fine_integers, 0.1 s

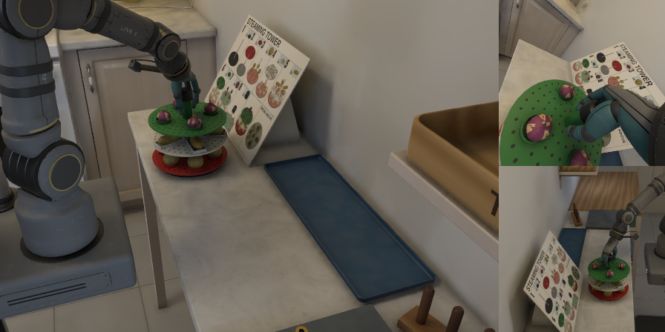R 368 267 151, 0 0 -100, 67 74 0, 29, tips 13 18 104, 18 59 105, 3 60 106. Base. Camera 145 -779 639, 29 80 -53, 94 -34 1
36764,26696,15109,11243,29323,-56,2936,1299,1780,10432,1800,5942,10515,328,6009,10575,0,0,0

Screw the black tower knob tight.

36794,26722,15172,11243,29321,-52,3524,1308,1595,10429,1800,6246,10515,330,6445,10495,6,-6,-4
